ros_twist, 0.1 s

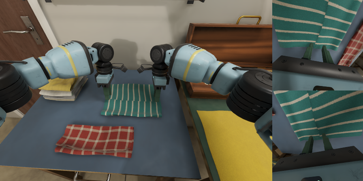R 594 -76 814, -26 0 -97, 97 0 -26, 31. L 595 162 814, -25 -1 -97, -97 -1 25, 31. Base. Head 3 46. Camera 217 4 1241, 70 4 -72, 5 -100 0

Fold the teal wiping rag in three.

right_twist: {linear: {x: 0.023, y: 0.002, z: 0.025}, angular: {x: -0.04, y: -0.13, z: 0.00}}
right_gripper: {position: 0.031}
left_twist: {linear: {x: 0.024, y: 0.006, z: 0.030}, angular: {x: 0.01, y: -0.13, z: 0.00}}
left_gripper: {position: 0.031}
cmd_vel: {linear: {x: 0.000, y: 0.000}, angular: {z: 0.00}}
head: {pan: 0.00, tilt: 0.00}
